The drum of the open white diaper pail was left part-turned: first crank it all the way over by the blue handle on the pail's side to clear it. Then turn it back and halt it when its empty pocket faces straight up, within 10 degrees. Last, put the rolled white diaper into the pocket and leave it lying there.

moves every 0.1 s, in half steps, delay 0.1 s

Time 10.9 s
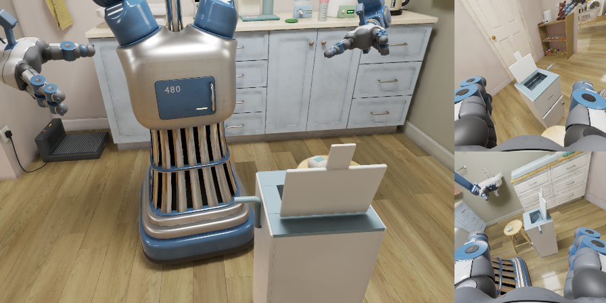C531 R430539389595531501489537408115t500428616i515570617m485570617e379470445 L589550466446519418423527558115t500572616i515429617m485429617e580474523

hold
R500506500 L500506500
R500520500e500520500 L500520500e500520500
R500534500e501536502 L500534500e498534501
R500538500e501540502 L498538501e498540501
R500528500e501532502 L501530502e498532501
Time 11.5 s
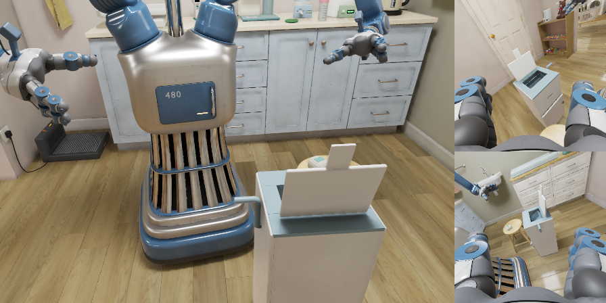C531 R430545389595531501489537408115t500428616i515570617m485570617e379474445 L589556466446520418423527558115t500572616i515429617m485429617e580478523

R498516501 L501516502
hold
hold
hold
hold
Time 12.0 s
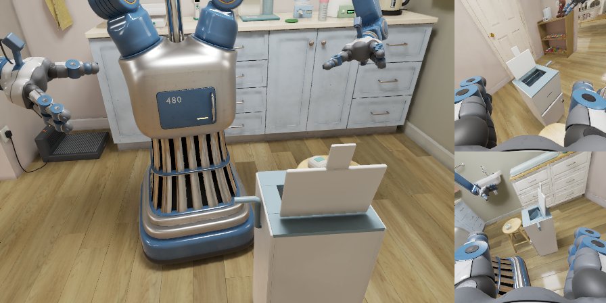C531 R430548389595531501489537408115t500428616i515570617m485570617e379478445 L589559466446519418423527558115t500572616i515429617m485429617e580482523

R508504502503502501500i500499500m500499500 L494502494504498502500t500499500i500501500m500501500
R517510504507504503500t500506500i500493500m500493500 L486506490508498505500t500495500i500505500m500505500
R530518507513508506500t500512500i500488500m500488500 L476512482513496509500
R543526511521514510500i500489500m500489500 L465518472520490513500t500495500i500505500m500505500
R555534512529522515500t500510499i500490499m500490499 L457520463531486518500t500495500i500504500m500504500
